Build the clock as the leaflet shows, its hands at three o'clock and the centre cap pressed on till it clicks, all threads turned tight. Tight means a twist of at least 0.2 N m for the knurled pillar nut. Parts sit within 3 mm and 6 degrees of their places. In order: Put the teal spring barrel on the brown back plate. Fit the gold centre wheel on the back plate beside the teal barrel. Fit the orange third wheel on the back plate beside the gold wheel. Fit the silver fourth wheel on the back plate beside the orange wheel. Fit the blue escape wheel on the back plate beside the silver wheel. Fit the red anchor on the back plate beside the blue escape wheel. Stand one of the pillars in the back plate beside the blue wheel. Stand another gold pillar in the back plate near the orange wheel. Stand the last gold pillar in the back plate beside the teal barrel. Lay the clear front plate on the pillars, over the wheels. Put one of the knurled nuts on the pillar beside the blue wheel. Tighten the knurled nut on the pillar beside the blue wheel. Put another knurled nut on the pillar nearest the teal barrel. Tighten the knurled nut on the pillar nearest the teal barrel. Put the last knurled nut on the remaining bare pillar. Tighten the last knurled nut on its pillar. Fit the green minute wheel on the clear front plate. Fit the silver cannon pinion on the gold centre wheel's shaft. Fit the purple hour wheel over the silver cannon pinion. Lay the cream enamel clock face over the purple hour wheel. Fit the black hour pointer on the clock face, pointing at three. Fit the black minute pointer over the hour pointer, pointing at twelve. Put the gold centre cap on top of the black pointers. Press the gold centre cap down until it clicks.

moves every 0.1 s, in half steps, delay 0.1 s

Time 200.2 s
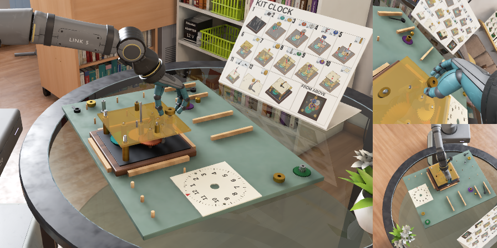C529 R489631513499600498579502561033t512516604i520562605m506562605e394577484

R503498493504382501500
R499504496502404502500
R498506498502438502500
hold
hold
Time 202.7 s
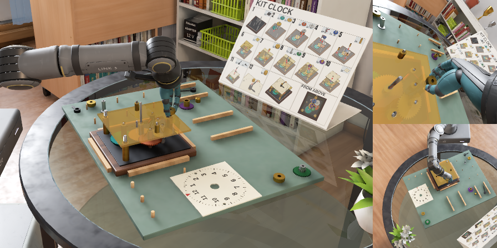C529 R489631513500600500529500596018t513524604i520555605m505554605e407595489

R502498500500558500500
R500498500500588500500
R498498500500610500500
R498500502500624500500e422392521
R498500502500632500500
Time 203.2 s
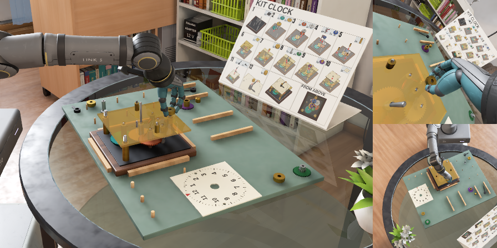C529 R489631513499600499572501569018t513523604i521554605m505553605e394578483

R500502502502634498500
R500500500502634498500
R500498500500636498500
R500498500500636498500
R502498500498638498500
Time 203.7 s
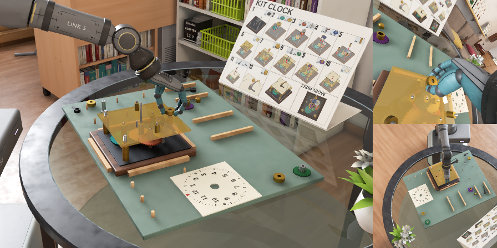C529 R489632513498600501598502480018t511524604i521554605m505554605e389565506

R502498500498638498500
R502498500496636499500e573566563
R502498500496628501500
R502498500496620501500
R500498500498592500500
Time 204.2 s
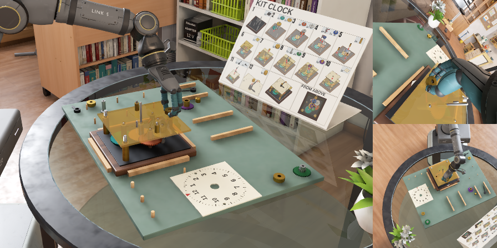C529 R489631513500600501547501412018t511523604i520554605m505554605e399573517

R500498502498554500500
hold
hold
hold
hold
